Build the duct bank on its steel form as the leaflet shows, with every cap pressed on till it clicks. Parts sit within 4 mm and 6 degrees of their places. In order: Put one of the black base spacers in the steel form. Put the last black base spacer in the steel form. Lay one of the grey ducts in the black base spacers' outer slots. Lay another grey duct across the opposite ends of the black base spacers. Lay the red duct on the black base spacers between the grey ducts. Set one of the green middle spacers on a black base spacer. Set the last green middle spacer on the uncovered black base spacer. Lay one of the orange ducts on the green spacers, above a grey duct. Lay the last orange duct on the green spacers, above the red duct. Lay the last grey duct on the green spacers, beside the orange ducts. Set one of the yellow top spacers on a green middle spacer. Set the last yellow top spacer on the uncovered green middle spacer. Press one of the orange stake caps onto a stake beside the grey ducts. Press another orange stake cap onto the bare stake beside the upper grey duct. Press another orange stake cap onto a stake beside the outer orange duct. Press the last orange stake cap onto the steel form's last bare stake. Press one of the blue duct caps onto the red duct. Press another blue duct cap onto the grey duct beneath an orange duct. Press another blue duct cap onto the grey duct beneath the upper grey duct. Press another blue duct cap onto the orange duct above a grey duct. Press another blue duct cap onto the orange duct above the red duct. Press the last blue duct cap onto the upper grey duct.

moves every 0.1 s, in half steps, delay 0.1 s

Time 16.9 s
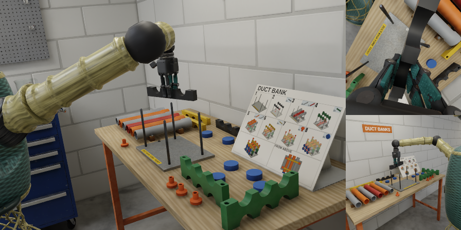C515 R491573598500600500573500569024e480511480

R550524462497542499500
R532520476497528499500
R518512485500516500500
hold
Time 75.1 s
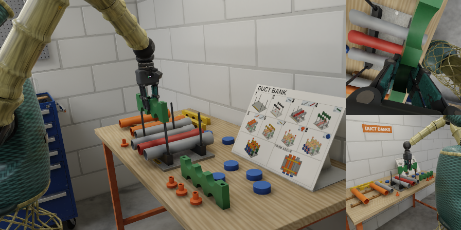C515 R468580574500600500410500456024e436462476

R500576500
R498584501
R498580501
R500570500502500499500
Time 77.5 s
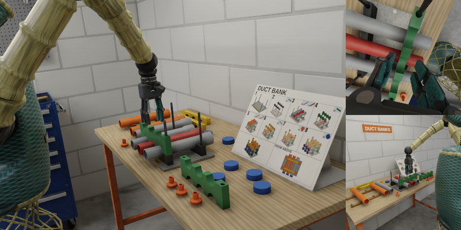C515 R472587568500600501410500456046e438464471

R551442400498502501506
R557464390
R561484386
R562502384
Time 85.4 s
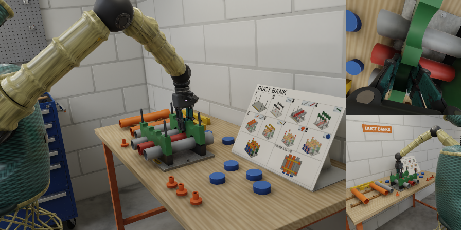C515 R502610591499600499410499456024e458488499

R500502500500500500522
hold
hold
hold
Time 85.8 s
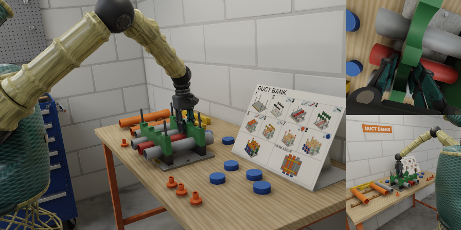C515 R502611591499600499410499456046e458489499

hold
hold
R498482501
R498462501
R500444500
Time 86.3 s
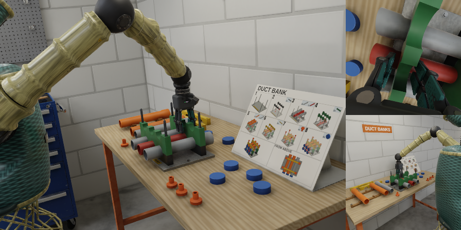C515 R502610591499600499410499456046e458488499

R500438500
R498444501
R498454505500500500507
R496438514
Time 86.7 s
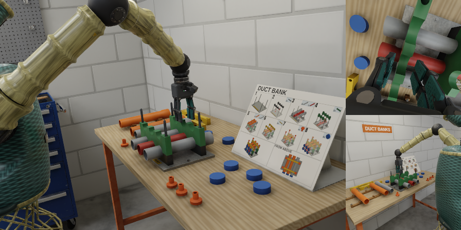C515 R502596591500600499410499456046e454482495

R493414523
R489400531
R486404539
R485430549
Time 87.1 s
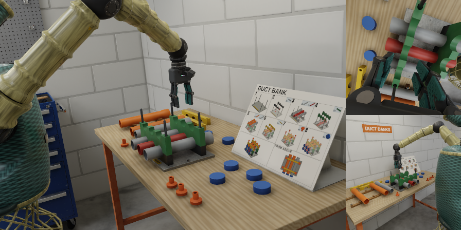C515 R500577596500600499410500456053e449476497

R483462555
R486484545
R491494529
R496498512
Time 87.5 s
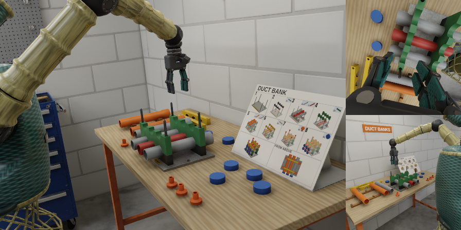C515 R497569606500600499410499456053e447475504

hold
hold
R500500500 B501500504
B505500515
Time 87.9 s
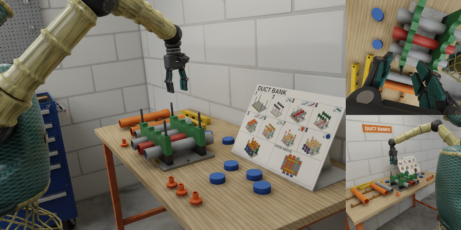C515 R497569607500600499410499456053e447475505

R501500502 B510500530
R500502506 B514501545
R498502507 B518501557
B520501563
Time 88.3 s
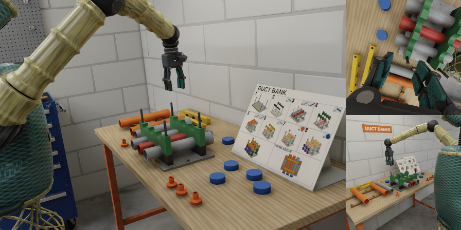C515 R492569627499600499416499446053e454475523

R499500503 B521501568
B521501568
B520501562
R499498498 B518501555
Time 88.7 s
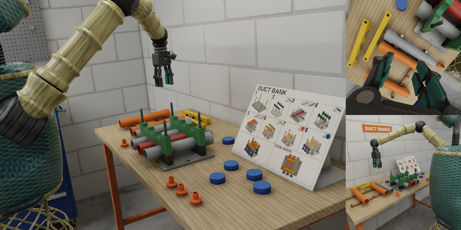C515 R477569663500600499428499431053e461476553

B513501542
R501498496 B509500527
B504500511
R502498495
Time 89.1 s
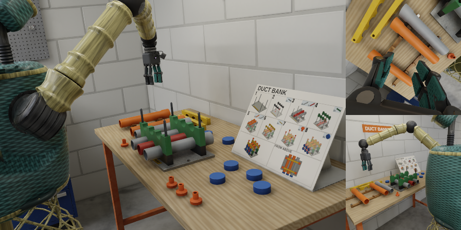C515 R466569681500600499436499423053e462475566

hold
hold
hold
hold
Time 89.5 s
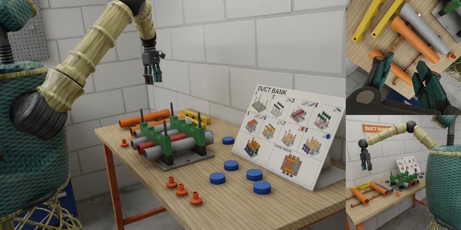C515 R466569680500600499436499423053e462475565

hold
R491504510500492500500
R482514521500480500500
R470534536500464500500
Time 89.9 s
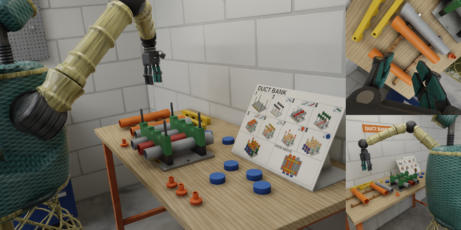C515 R465570681500600499440499420053e462477567

R462552545500452500500
R458568550500442500500
R456576551500438500500
R457578548503438501500
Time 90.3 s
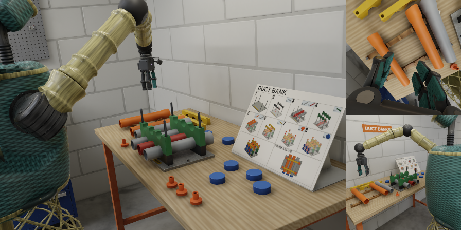C515 R456582691500600499474499403053e464489579

R460580545503438501500
R467578539502440499500
R469576534502446499500
R479562524502456499500
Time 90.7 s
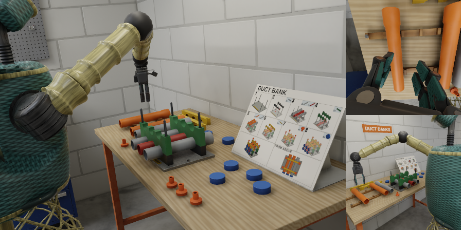C515 R448599701500600499520499402053e465503589

R486550515500466500500
R492532509500478500500
R495520504502486499500
R496508501
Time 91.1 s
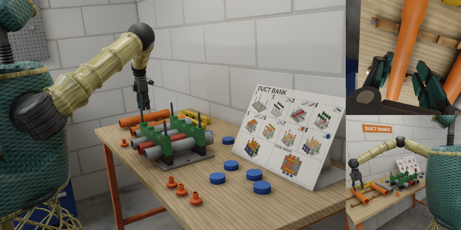C515 R445609704500600499542499409053e466510593

hold
R500500500501500502500
hold
hold
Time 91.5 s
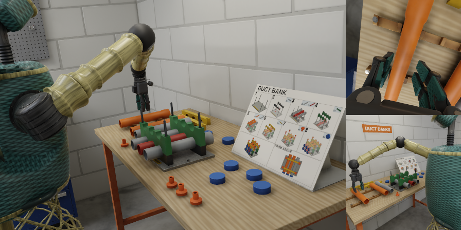C515 R445610704500600500544500410053e466510593

R501512502
R501528502499500498500
R501544502
R501548502
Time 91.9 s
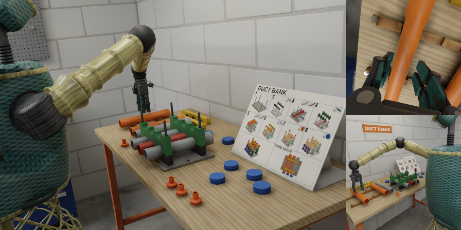C515 R445614704500600500544500410053e466513594

R500542500
R499534498
R498524501500500500500
R498516501
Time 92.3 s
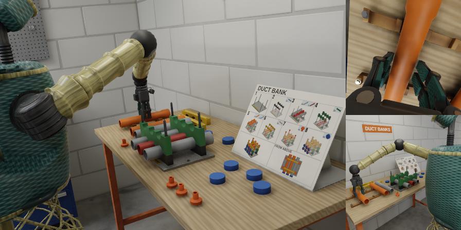C515 R445623704500600500544499410053e467518596

R500508500
hold
hold
R500500500500500500485
